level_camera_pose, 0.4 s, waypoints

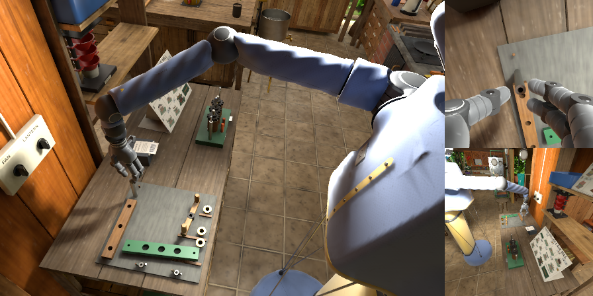R -315 955 722, 5 100 -3, 91 -6 -41, 24, tips 0 -24 176, 15 22 178, -15 23 178. Base. Camera 1116, 5 73 69, 100 -7 0
R421739431505600497591494459024t500500500i500500500m500500500 B500500500

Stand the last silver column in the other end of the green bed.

R421753431505600497591495459024
